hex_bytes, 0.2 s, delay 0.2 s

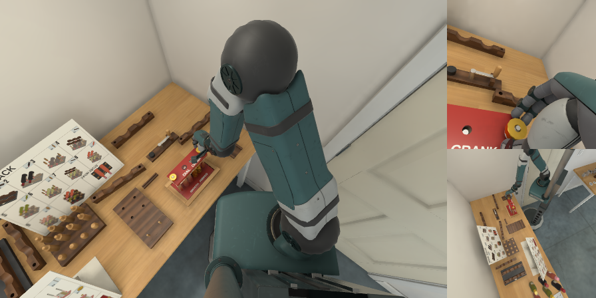R -99 734 361, -19 98 -8, -39 0 92, 29, tips 15 25 124, 24 69 125, 6 69 125. Base. Head 4 64. Camera 929, 0 90 44, 100 0 0

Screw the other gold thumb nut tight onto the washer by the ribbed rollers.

8017F97FD81971A6BFA6C7F98177FC800800800800800800800800800800800
